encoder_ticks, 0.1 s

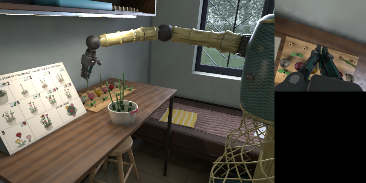R joints 98 38 72 59 -96 -71 58, 1027 -439 136, 29 -20 -94, -57 -82 0, 6. Torso joints 612. Camera 839 855 493, -11 -93 -34, -99 11 2
3163,2481,2872,2719,961,1239,2707,6,612

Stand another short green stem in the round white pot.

3182,2505,2885,2784,947,1217,2745,0,612
